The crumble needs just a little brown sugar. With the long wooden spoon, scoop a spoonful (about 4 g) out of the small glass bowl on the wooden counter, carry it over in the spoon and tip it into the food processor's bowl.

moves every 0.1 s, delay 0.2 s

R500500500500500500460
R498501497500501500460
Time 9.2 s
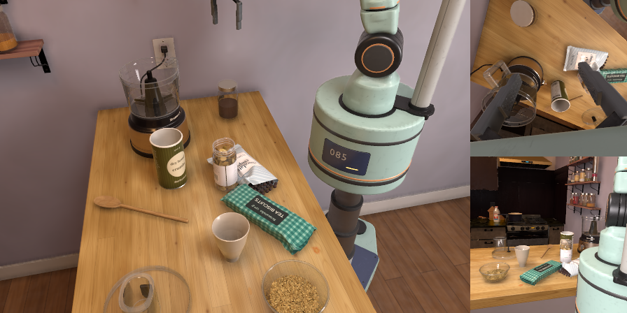C538 R493607558500600500583500444080e574512524

R496502493500503500460
R489504483500506500500
R482507471500510500500
R475511459500514500467
R469514451500517500500
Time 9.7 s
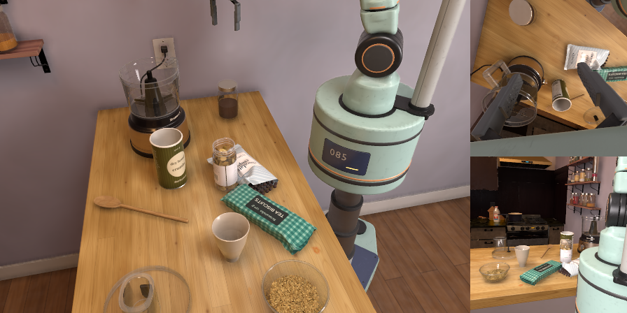C538 R492608556500600500581500441069e573512524

R466515446500519500500
R465515444500520500500
R465515443500520500500
R466516444500520500500
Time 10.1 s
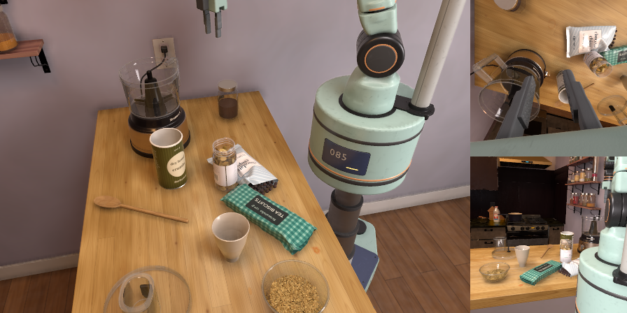C538 R483612543500600500571500429036e565514521

R466517444500520501500
R466518444500520501500
R466519445500520501500
R466520445500519500500
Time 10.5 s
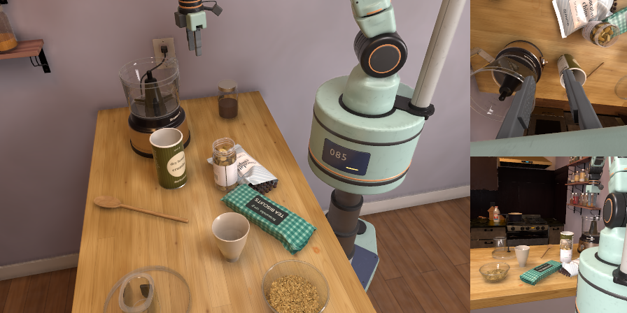C538 R469618521501600500549500413036e554519515

R466522446499519500500
R467524446499519500500
R468528448500519501500
R469531450500518501500
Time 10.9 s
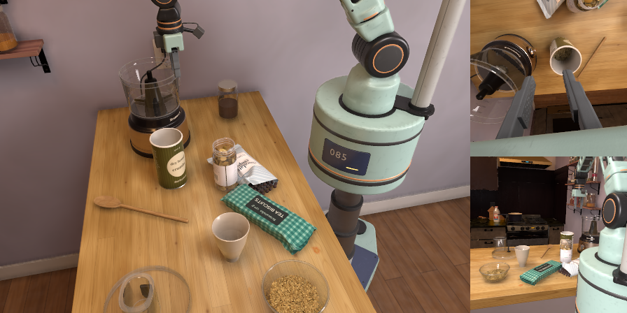C538 R458624505500600501530500405036e542527507

R470536452500517501500
R472541455500516501500
R475546459500514500500
R477550463500513500500
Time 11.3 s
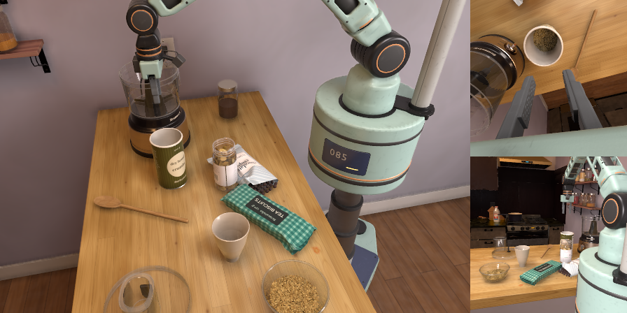C538 R445635485500600500505500400036e530538497

R480554467499511500500
R482558471499510501500
R484560475500509501500
R486560478500508501500
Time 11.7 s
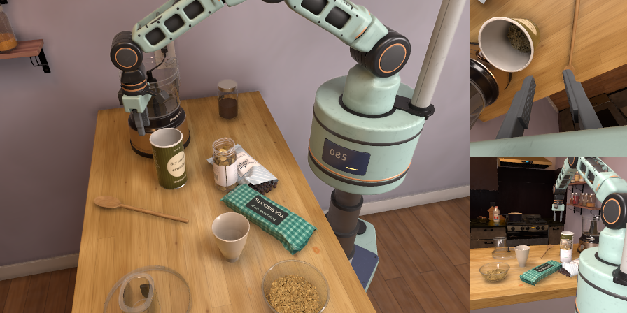C538 R436652471501600500489500401036e520554488

R488559481500508501500
R488558481500507501500
R489554484500506501500
R491548486500505500500
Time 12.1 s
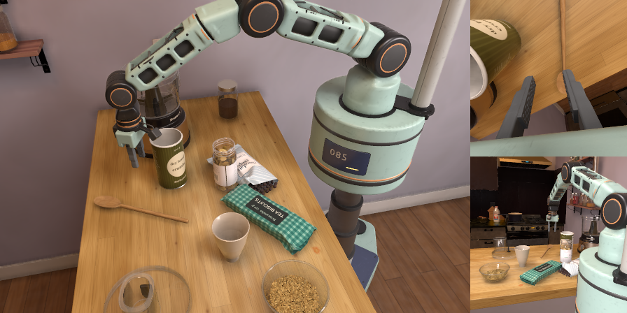C538 R431673463501600500479500402036e513571482

R493537490499504500500
R495525492499503500500
R497513495
R499505497500501501500
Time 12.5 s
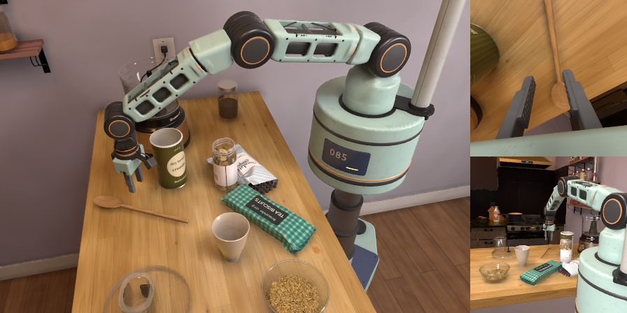C538 R427691458501600500472501404036e508588478

hold
hold
hold
hold
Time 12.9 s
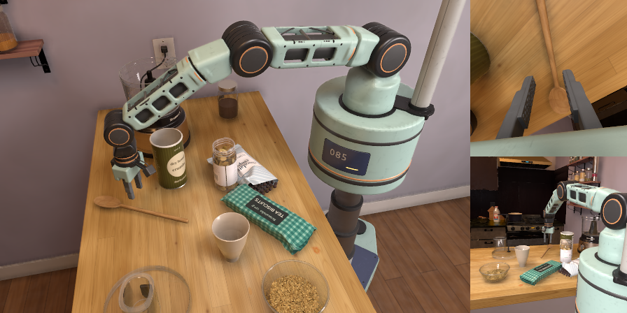C538 R426695456500600500470500405036e508592478

hold
hold
R501499500
hold
R502499502
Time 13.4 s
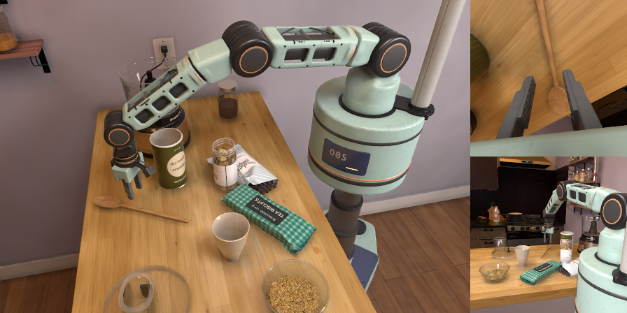C538 R426695456500600500470500405036e508592478

R501499502
hold
hold
R500505498500500500483
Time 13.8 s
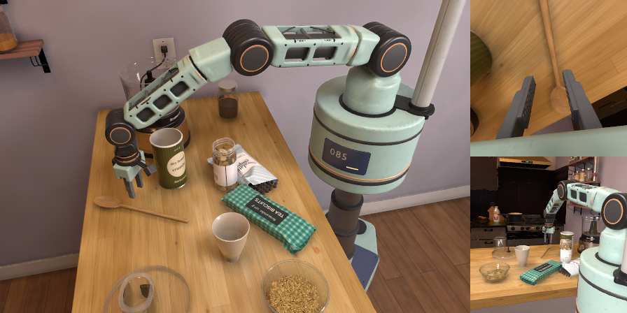C538 R426694457500600500470500405036e508591478

R499512497
R498524495
R497532495
R498536497500499500500
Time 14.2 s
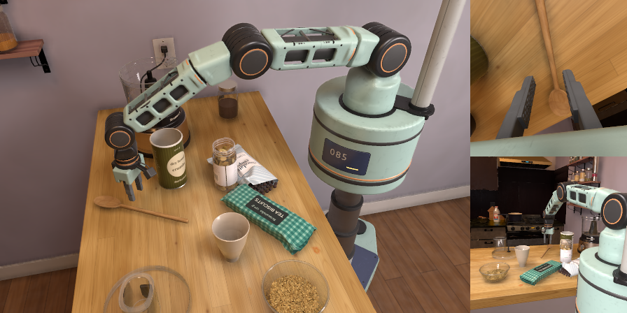C538 R426697456500600500470500405036e507593478

R498534498
R499528499
R500522500
R500515500
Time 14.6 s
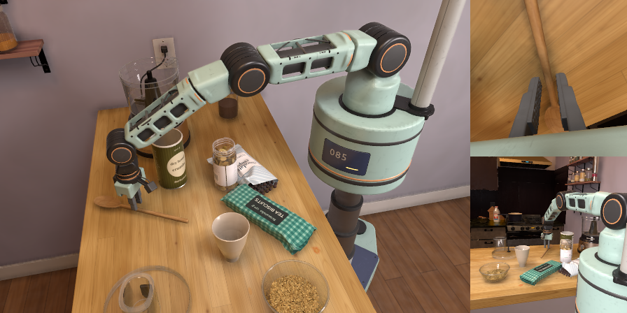C538 R425708454500600500471500404019e506605477

R500509500
R500505500
hold
hold
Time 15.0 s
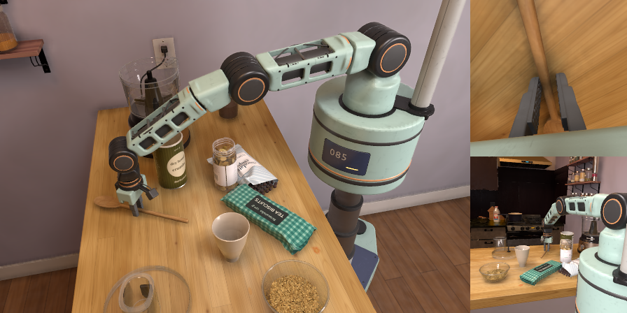C538 R425714454500600500471500404018e506612478

R500501501500500500482
hold
hold
hold
hold
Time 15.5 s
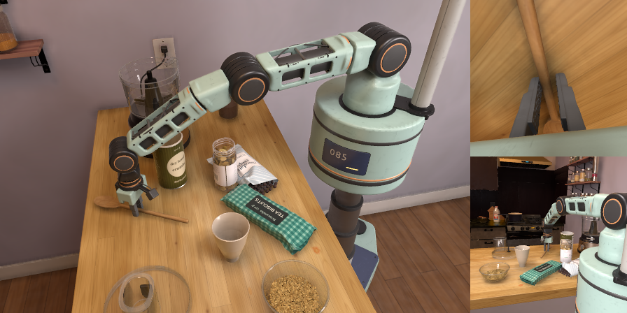C538 R425714454500600500471500404018e506612478

hold
hold
hold
R500492500
R500483500
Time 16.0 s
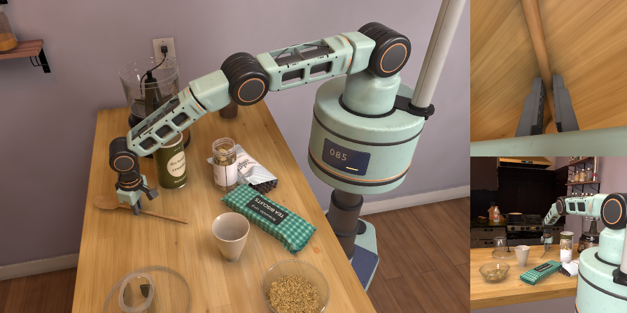C538 R425715454500600500471500404011e506612478

R500466500
R501456500
R501457500
R501467500
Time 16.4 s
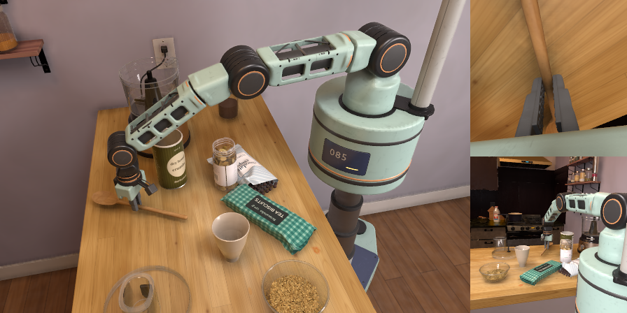C538 R425708454500600500471500404011e506607478

R501482500
hold
hold
hold
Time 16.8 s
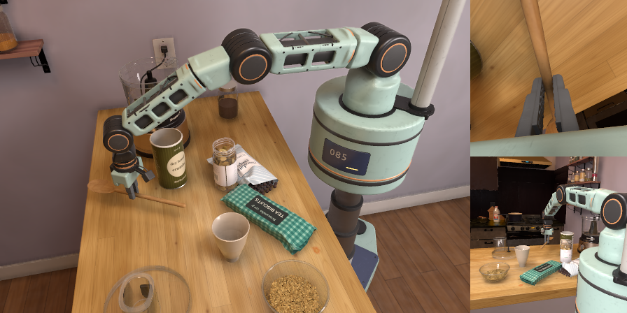C538 R425698454500600500471500404011e507596477

R504496498500500499500
R510492495
R520483490499500497500
R530476485499499496500
R539468481498499494500e514454495
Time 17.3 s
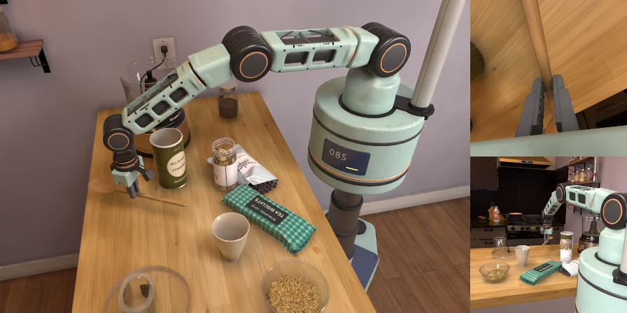C538 R427696453501600500471500404011e508595477

R546464478498499493500e518450494
R551463476498499493500e520450494
R553463474499498492500
R554465474499498492500
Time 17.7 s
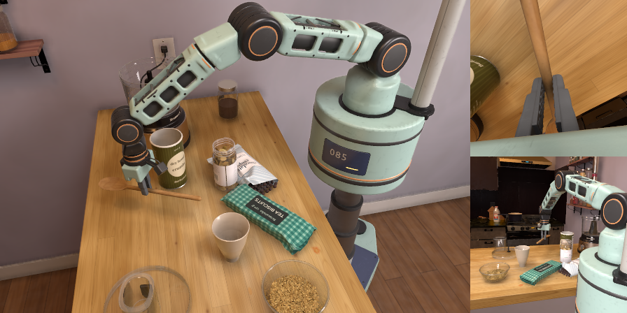C538 R440685446507600497472500404011e512580474

R555467473498498491500
R556471473498498491500
R557473472498498491500
R558476471498498491500
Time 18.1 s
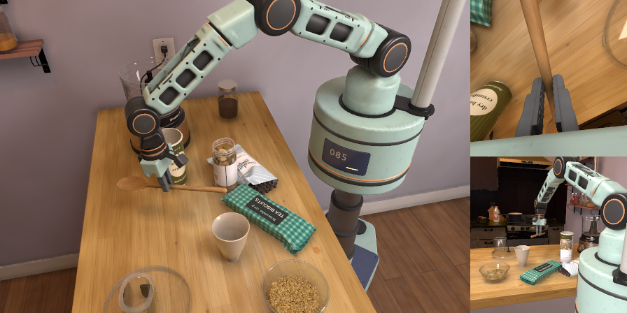C538 R459673436516599496474500403011e520564472

R558477470498498491500
R559479471498498491500
R559480470498498491500
R559482470499498491500
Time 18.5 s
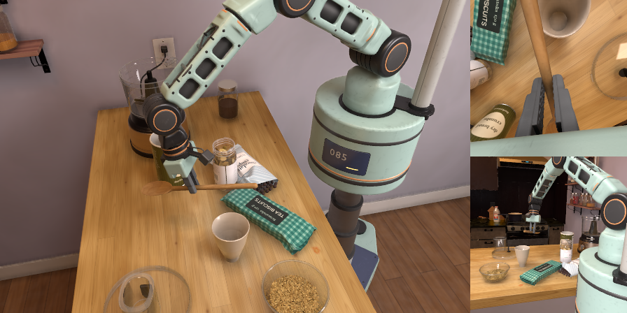C538 R478665426526596494477500403011e528554469

R560483469499498491500
R560484469498498491500
R560486470498498490500
R560486469498498490500
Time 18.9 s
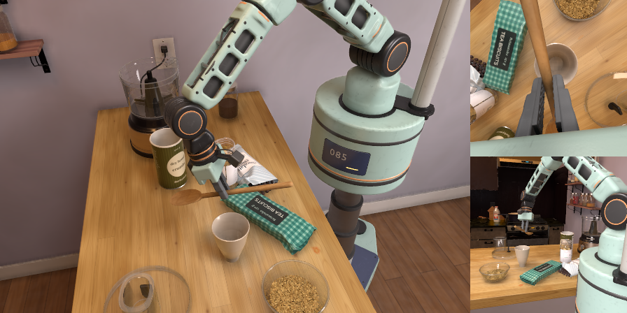C538 R499659415536593493479501402011e535547466

R559488469499498490500
R560489468498498491500
R560490469498498491500
R561493469498498490500
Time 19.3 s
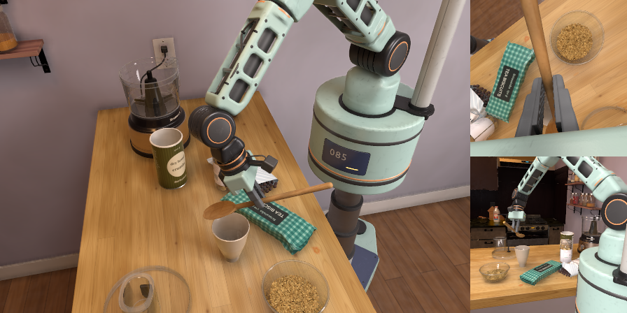C538 R519655403547588492481501402011e541544463

R560497469499498490500
R558502468499498490500e505509485
R556507469499498491500
R550515473499499492500
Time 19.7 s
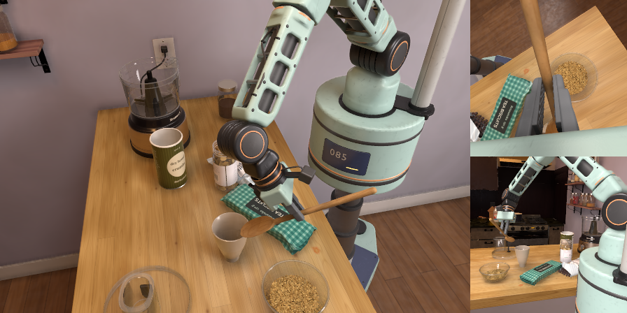C538 R538653393556583491484500401011e546544459

R545523476499499493500
R538530479499499494500
R531533483499499495500
R524531487499499495500
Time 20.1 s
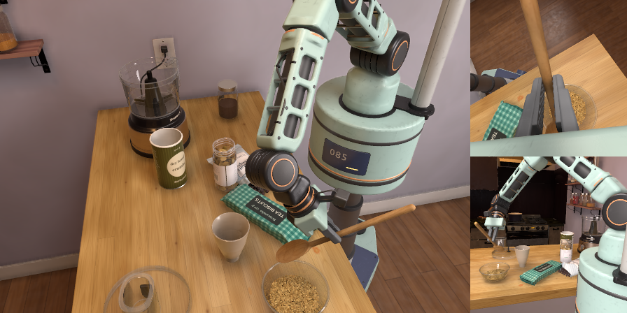C538 R556657383564577491486501401011e547549452

R518527490
R512519493499500498500
R508512496
hold
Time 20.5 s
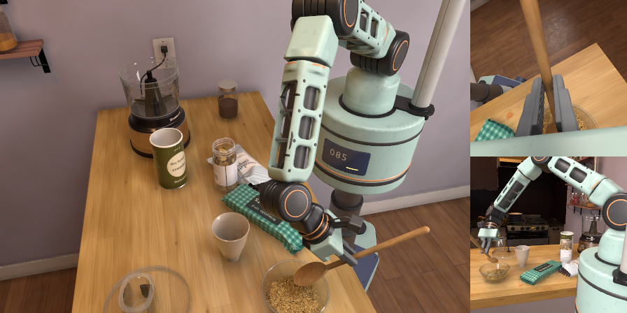C538 R565669377568572492487501401011e545558446

R502502500
hold
hold
hold
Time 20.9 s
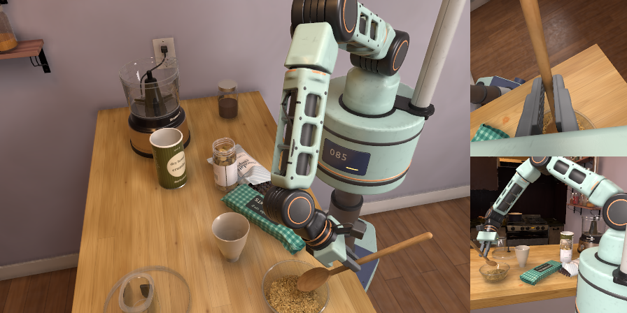C538 R567671376569572491487500401011e545560444

R499501501
R498503501500500499500
R497508501
R496512502
R495515502
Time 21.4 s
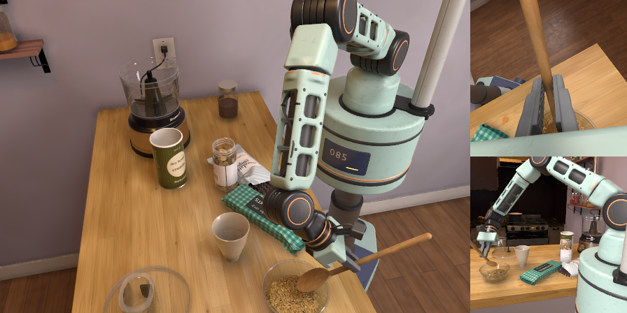C538 R567672376569572491487500401011e545561444

R494516502
R493517502500500499500
R493517502
R492516502500500500500
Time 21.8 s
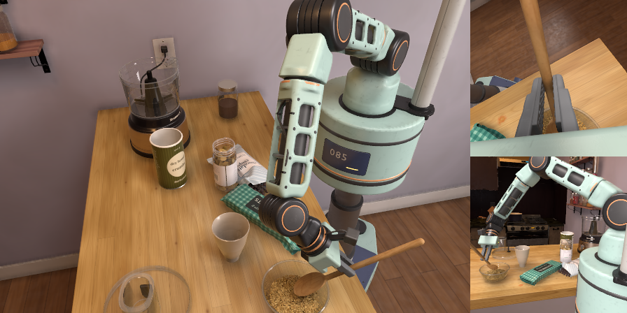C538 R565678377570571491487500401011e543565443

R492516502500500501500
R492516502500500504500
R493518502500500508500
R495520501501500512500
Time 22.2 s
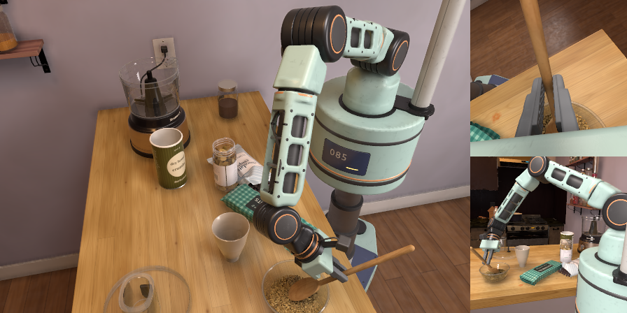C538 R562683377570571491487500401011e540570442

R497521501502500516500
R497520501502500519500
R497518500502500520500
R497515501502500520500
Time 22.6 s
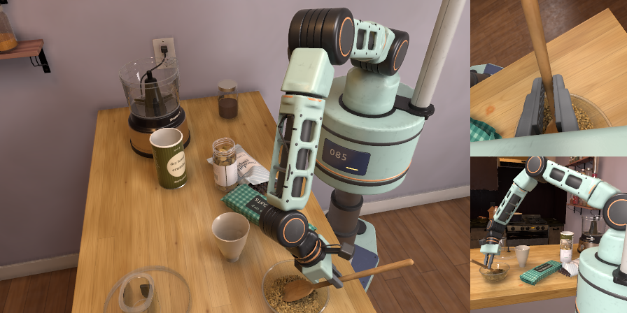C538 R560691378558581493487500401011e544570439

R497512500502500519500
R498508500502500518500
R499505500502500517500
R500503501502500516500
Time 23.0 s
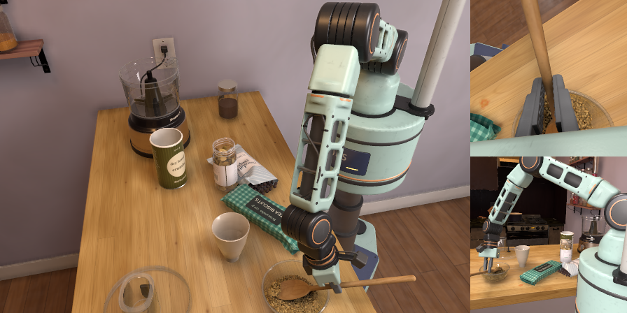C538 R559696378541591495487500401011e554565434

R501501500501500515500
R501499500501500515500
R502498500502500516500
R503497501502500517500
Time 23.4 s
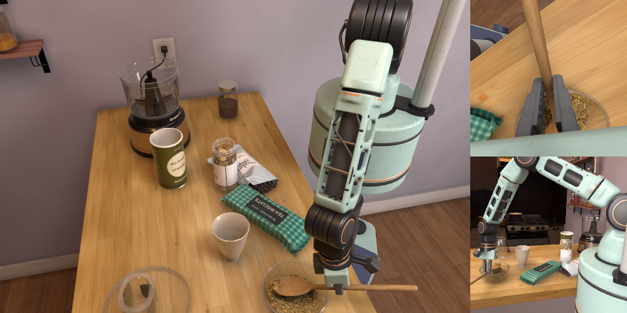C538 R559697378520598497487500401011e567562430

R504495500502500517500
R504496500502499514500
R503496500501500511500
hold
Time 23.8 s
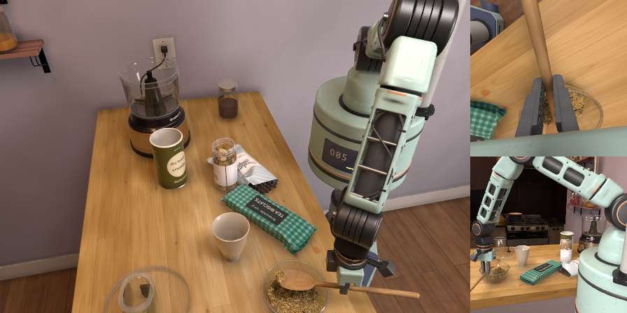C538 R560696378501600500487500401011e582559427

R501499500500500503500
hold
hold
hold
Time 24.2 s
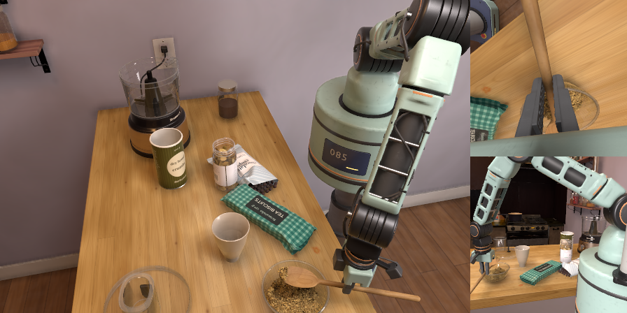C538 R561696377493600501487500401011e592559425

hold
R503498500500500497500
R506495500500500494500
R511490499499500488500
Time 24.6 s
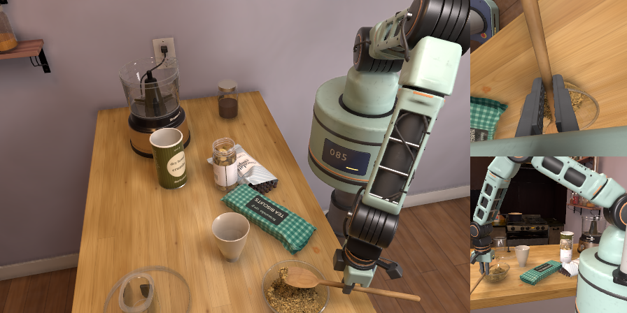C538 R561696377493600501487500401011e592559425

R515486499498500483500
R517483499497500478500
R516481498497500476500
R514481498497500476500
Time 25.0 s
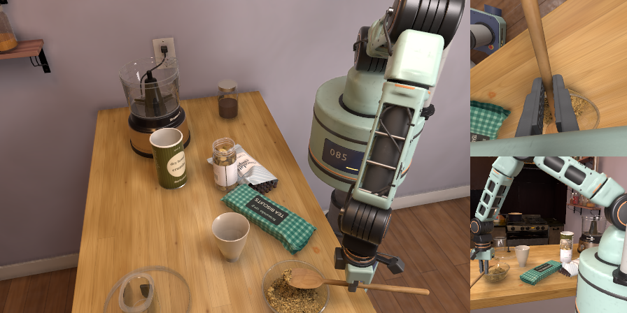C538 R565693377508600499487500401011e584557428

R512481498497500476500
R510481498497500476500
R506483499497500475500
R502485500497500475500
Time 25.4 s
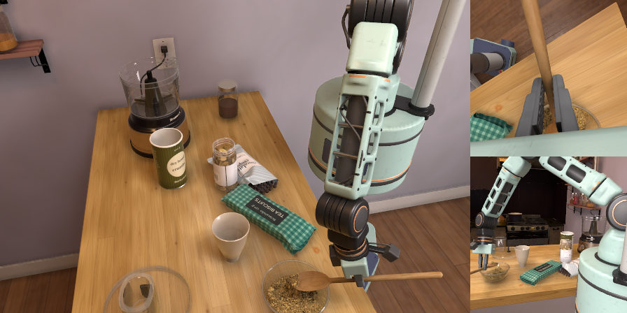C538 R570687376535594496487500401011e568555434

R497489500498500476500
R491494501498500479500
R486501502498500483500
R485507502
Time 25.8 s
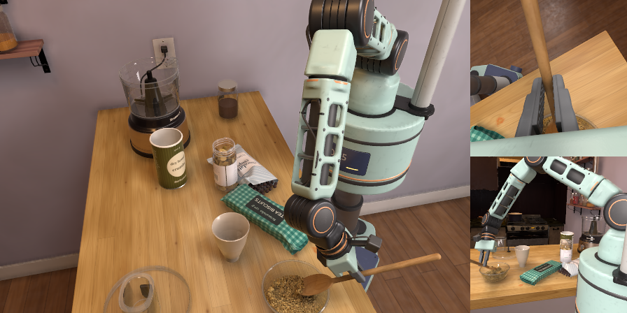C538 R570682376560580493487500401011e552561439

R487511502
R490513501500500502500
R491513502501500505500
R490513502501500508500
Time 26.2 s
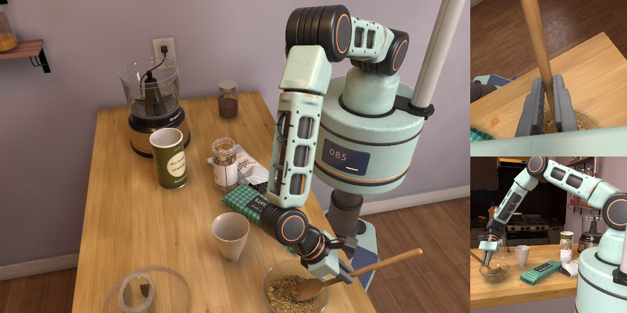C538 R565684377569572491487500401011e543569441

R490513502501500509500
R491513501501500511500
R493513501501500512500
R493513501501500514500
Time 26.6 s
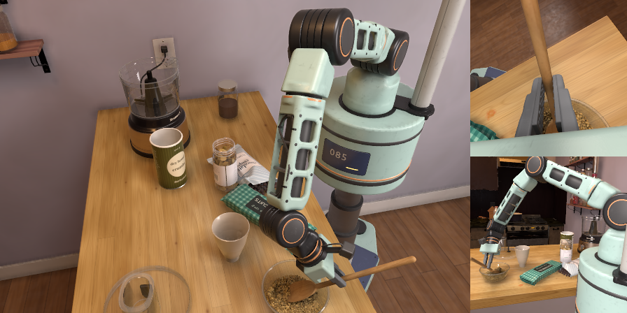C538 R562689377562578492487500401011e544570439

R494513501502500515500
R495513501502500517500
R497513501502500518500
R498510500502500518500
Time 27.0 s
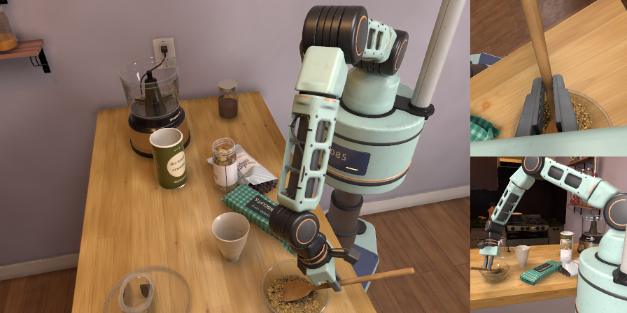C538 R560693377551586493487500401011e549567436

R498506500502500518500
R499503500502500517500
R500501500502500516500
R501499501502500515500
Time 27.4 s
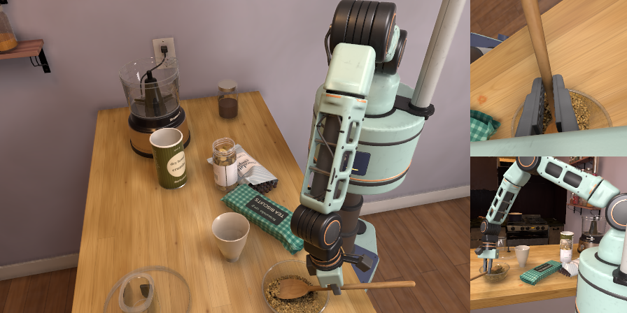C538 R558697378529596497487500401011e561564432

R502497500502500516500
R503496501502500517500
R504495500501499517500
R504496500501499514500
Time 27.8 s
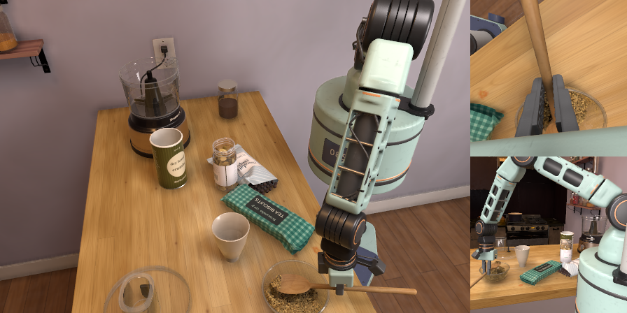C538 R559697378513599499487501401011e574561428

R503497500501500511500
hold
hold
R500499500500500501500
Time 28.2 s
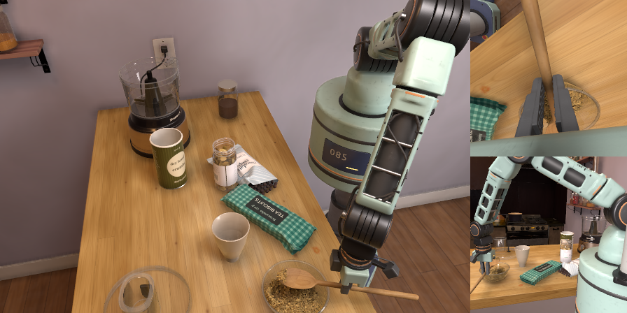C538 R560696377496600501488500401011e589559425

hold
hold
hold
R498496503500501500500
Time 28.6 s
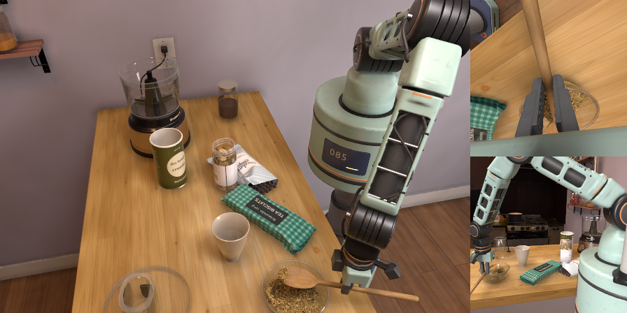C538 R560696377493600501487500401011e592560425

R495492506500502500500
R490484512500504500500
R485477518500506500500
R478468525500509500500
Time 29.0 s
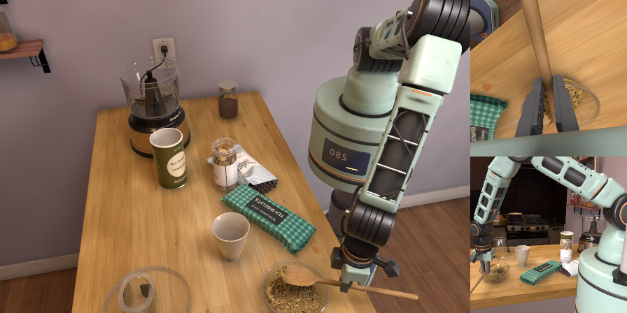C538 R559694378493600501486500401011e592559425

R474461530500511500500
R470457534500512500500
R467456536501513500500
R466457537501513500500
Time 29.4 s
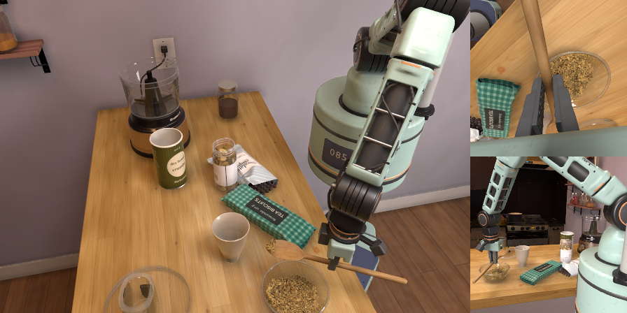C538 R552683387493600501475500403011e590550431

R464458537501514500500
R463460538500514500500
R462462539500514500500
R461464541500514500500
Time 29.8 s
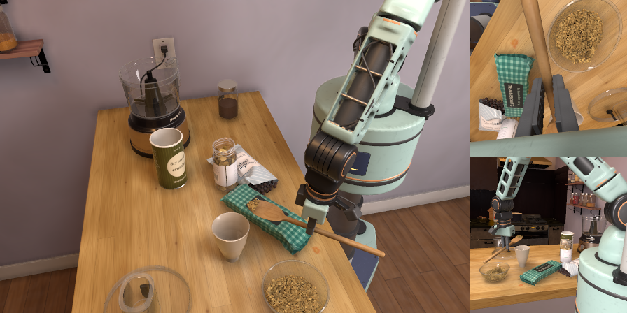C538 R540668400494600503460500408011e587538442

R460466541500514500500
R459469542501514500500
R458471542501514500500
R457473542501514500500
